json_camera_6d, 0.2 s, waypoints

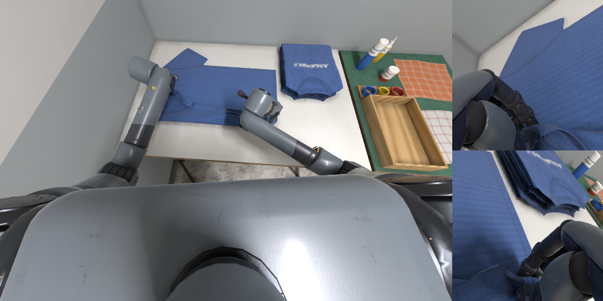R 179 -156 689, 1 37 93, 79 -57 22, 1, tips 14 40 122, 24 56 124, 6 59 124, -13 49 120. L -258 -283 701, 0 37 93, 11 92 -37, 0, tips 16 -44 121, 25 -58 124, 6 -58 123, -13 -54 121. Base. Head -3 69. Camera 630, 0 -36 -93
{"right": {"position": [0.179, -0.156, 0.689], "rotation": [-0.611, -0.734, 0.297, 0.792, -0.572, 0.215], "gripper": 0.001, "thumb": [0.014, 0.040, 0.122], "index": [0.024, 0.056, 0.124], "middle": [0.006, 0.059, 0.124], "ring": [-0.013, 0.049, 0.120]}, "left": {"position": [-0.258, -0.283, 0.701], "rotation": [0.994, -0.105, 0.037, 0.111, 0.924, -0.365], "gripper": 0.000, "thumb": [0.016, -0.044, 0.121], "index": [0.025, -0.058, 0.124], "middle": [0.006, -0.058, 0.123], "ring": [-0.013, -0.054, 0.121]}, "base": [0.000, 0.000, 0.000], "head": [-0.057, 1.199]}

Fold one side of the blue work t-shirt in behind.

{"right": {"position": [0.180, -0.157, 0.690], "rotation": [-0.584, -0.754, 0.302, 0.812, -0.546, 0.207], "gripper": 0.000, "thumb": [0.022, 0.071, 0.105], "index": [0.022, 0.037, 0.115], "middle": [0.006, 0.048, 0.120], "ring": [-0.012, 0.048, 0.119]}, "left": {"position": [-0.257, -0.285, 0.709], "rotation": [0.993, -0.114, 0.040, 0.121, 0.925, -0.361], "gripper": 0.000, "thumb": [0.021, -0.071, 0.107], "index": [0.023, -0.040, 0.116], "middle": [0.006, -0.049, 0.119], "ring": [-0.013, -0.055, 0.121]}, "base": [0.000, 0.000, 0.000], "head": [-0.057, 1.199]}
